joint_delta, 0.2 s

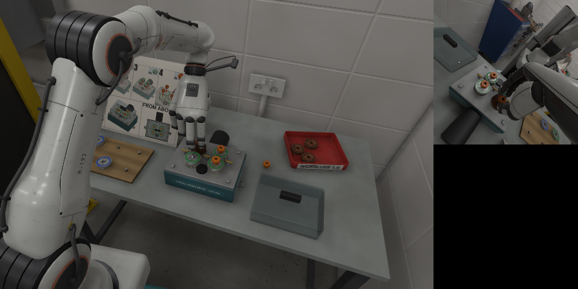R joints 11 35 79 -55 128 121, 544 -151 134, 0 -2 -100, -100 -5 0, 29, tips 21 41 177, 33 91 178, 8 91 178, -14 57 93, -31 56 84. Torso joints 483. Base. Camera -70 -295 699, 72 10 -68, 18 -98 4

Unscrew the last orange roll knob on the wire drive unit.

R560526461614538669501t500500500i500500500m500499500r500500500l500500500 B500500500
